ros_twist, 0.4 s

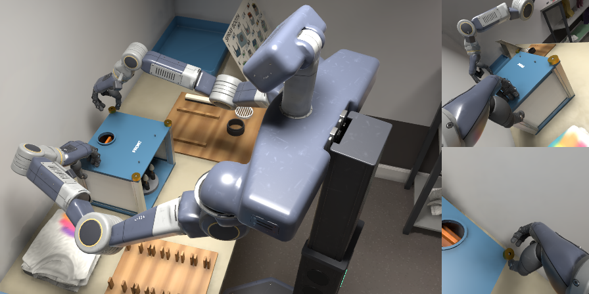R 720 -141 1014, 0 0 -100, 95 33 0, 35, tips 10 22 124, 24 72 125, 6 72 126, -10 40 66, -21 39 60. L 600 103 1006, -1 -22 -98, 7 97 -22, 33, tips 15 -22 124, 21 -70 125, 4 -71 125, -12 -72 121, -27 -73 109. Base. Camera -188 720 2055, 34 -61 -72, -87 -48 0

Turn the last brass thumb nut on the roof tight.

right_twist: {linear: {x: 0.031, y: 0.054, z: -0.001}, angular: {x: 0.00, y: 0.00, z: 0.00}}
right_gripper: {position: 0.036}
right_thumb: {thumb_x: 0.008, thumb_y: 0.001, thumb_z: 0.001}
right_index: {index_x: 0.000, index_y: 0.000, index_z: 0.000}
right_middle: {middle_x: 0.000, middle_y: 0.000, middle_z: 0.000}
right_ring: {ring_x: 0.000, ring_y: 0.000, ring_z: 0.000}
right_little: {little_x: 0.000, little_y: 0.000, little_z: 0.000}
left_twist: {linear: {x: -0.001, y: 0.001, z: 0.000}, angular: {x: 0.00, y: 0.00, z: 0.00}}
left_gripper: {position: 0.034}
left_thumb: {thumb_x: 0.000, thumb_y: 0.000, thumb_z: 0.000}
left_index: {index_x: 0.000, index_y: -0.003, index_z: 0.002}
left_middle: {middle_x: 0.000, middle_y: 0.000, middle_z: 0.000}
left_ring: {ring_x: 0.000, ring_y: 0.000, ring_z: 0.000}
left_little: {little_x: 0.000, little_y: 0.000, little_z: 0.000}
cmd_vel: {linear: {x: 0.000, y: 0.000}, angular: {z: 0.000}}
